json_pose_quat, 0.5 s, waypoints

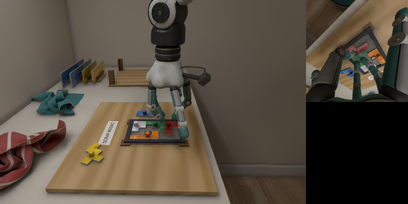R 552 -141 56, 0 0 -100, 99 16 0, 20, tips 0 -18 146, 111 -36 131, 11 15 147, -10 15 147, -113 -37 129. Camera 475 367 322, 20 -89 -40, -98 -21 -2
{"arm": {"position": [0.552, -0.141, 0.056], "rotation": [0.000, 0.648, 0.762, 0.000], "gripper": 0.020, "thumb": [0.000, -0.018, 0.146], "index": [0.111, -0.036, 0.131], "middle": [0.011, 0.015, 0.147], "ring": [-0.010, 0.015, 0.147], "little": [-0.113, -0.037, 0.129]}}

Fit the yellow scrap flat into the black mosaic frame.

{"arm": {"position": [0.685, -0.005, 0.057], "rotation": [0.000, 0.702, 0.712, 0.002], "gripper": 0.019, "index": [0.113, -0.037, 0.129], "middle": [0.010, 0.014, 0.147], "ring": [-0.011, 0.015, 0.147], "little": [-0.113, -0.036, 0.130]}}
